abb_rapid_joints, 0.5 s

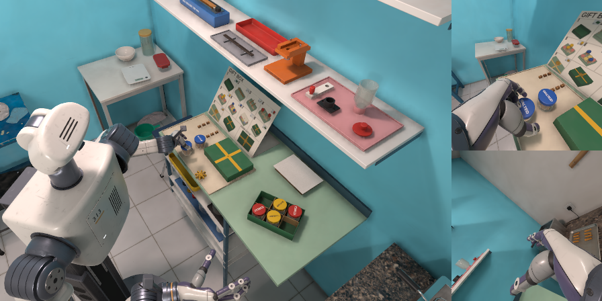R joints 8 16 -14 141 12 -49 98, 500 -83 428, 50 86 3, 86 -50 8, 96, tips 15 -12 123, 21 106 124, 4 106 125, -13 107 122, -28 104 102. L joints -49 11 45 125 -8 -67 122, 146 625 90, 48 36 -80, 60 -80 0, 44, tips 15 -7 125, 15 -87 126, 6 -43 74, -10 -40 66, -21 -39 59. Torso joints 890. Camera 562 -422 1248, -14 66 -74, 98 22 1
T_ROB_R: MoveAbsJ [8.5,16.3,-14.2,141.1,11.8,-48.8,98.2], vmax, fine, tool0;
T_ROB_R: g_MoveTo 96.0;
T_ROB_R: Set_thumb [14.9,-12.0,123.1];
T_ROB_R: Set_index [21.1,105.6,124.2];
T_ROB_R: Set_middle [3.9,106.3,125.3];
T_ROB_R: Set_ring [-12.5,106.7,121.6];
T_ROB_R: Set_little [-28.1,104.4,102.2];
T_ROB_L: MoveAbsJ [-49.3,11.0,45.2,124.5,-7.7,-67.4,121.6], vmax, fine, tool0;
T_ROB_L: g_MoveTo 43.6;
T_ROB_L: Set_thumb [15.0,-6.6,124.5];
T_ROB_L: Set_index [14.9,-87.3,125.6];
T_ROB_L: Set_middle [6.1,-43.1,73.7];
T_ROB_L: Set_ring [-9.9,-39.9,65.9];
T_ROB_L: Set_little [-21.1,-39.4,59.3];
Set_torso [889.6];

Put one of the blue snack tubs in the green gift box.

T_ROB_R: MoveAbsJ [8.5,16.2,-14.2,141.1,11.8,-48.9,98.3], vmax, fine, tool0;
T_ROB_L: MoveAbsJ [-49.2,10.4,46.8,123.3,-7.8,-68.1,122.8], vmax, fine, tool0;
T_ROB_L: g_MoveTo 43.9;
T_ROB_L: Set_thumb [15.1,-6.3,124.5];
T_ROB_L: Set_index [14.9,-87.5,125.7];
T_ROB_L: Set_middle [6.1,-43.2,73.4];
T_ROB_L: Set_ring [-10.0,-39.8,65.8];
T_ROB_L: Set_little [-20.8,-39.5,59.3];
